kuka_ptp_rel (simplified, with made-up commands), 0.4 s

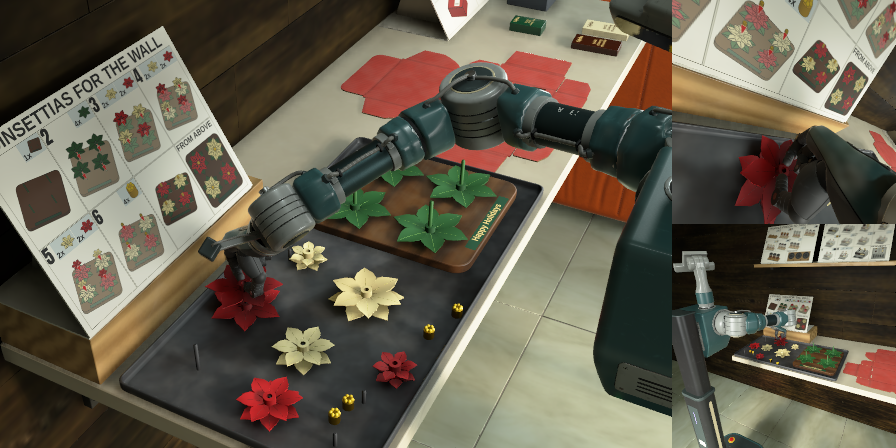R joints 82 21 -102 78 47 -77 99, 660 -63 45, 0 -1 -100, 86 -51 1, 5, tips 18 32 107, 18 59 108, 7 44 68, -10 40 60, -21 40 55. Torso joints 732. Base. Camera 32 806 955, 38 -71 -60, -88 -47 -1

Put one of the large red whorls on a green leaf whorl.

PTP_REL {A1 4.83, A2 10.35, A3 0.03, A4 11.65, A5 2.09, A6 -2.19, A7 -1.13}
GRIP(0.0)
SET_middle({middle_x 0.0, middle_y 0.1, middle_z -2.5})
SET_ring({ring_x 0.1, ring_y 0.9, ring_z -3.1})
SET_little({little_x -0.4, little_y 1.3, little_z -2.3})
SET_torso({t1 1.5})
